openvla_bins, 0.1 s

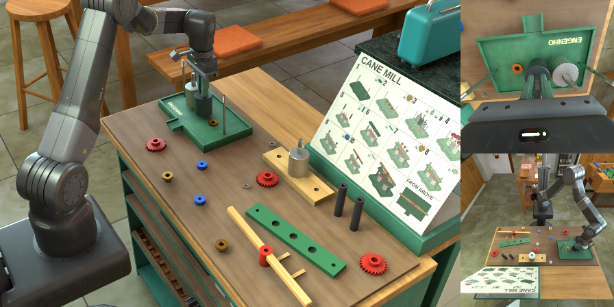R -85 -197 1661, -1 78 63, -54 -53 65, 14. Base. Camera 1019, 1 -78 -63

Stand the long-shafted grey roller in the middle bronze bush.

128 128 128 128 128 128 64 128 128 128
